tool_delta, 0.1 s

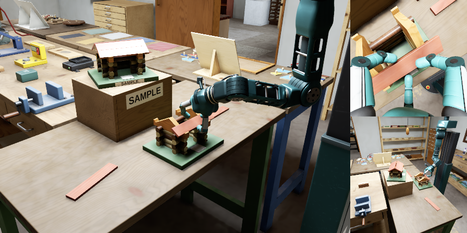R 82 524 1043, -18 85 50, 93 32 -21, 46, tips 0 -35 143, 21 12 134, -29 17 139. Base. Camera 648, 0 44 90, 100 -1 0

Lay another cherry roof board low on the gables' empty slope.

R501500493500500500507t500501498i508505505m498501502
